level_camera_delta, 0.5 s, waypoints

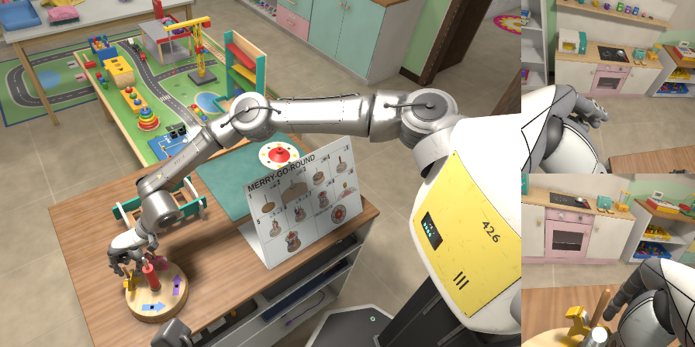R -343 901 448, -1 96 -29, -100 -1 1, 14, tips 15 30 134, 16 72 136, 7 47 80, -11 43 71. L -137 450 106, -24 67 70, 78 -30 56, 104, tips 9 10 133, 25 -112 135, 7 -113 135, -11 -113 131. Base. Camera 1009, 2 73 68, 100 -3 0

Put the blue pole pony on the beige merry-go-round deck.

R502434509500500500499t500500500i500500500m500500500r500500500 L500500500 B500500500
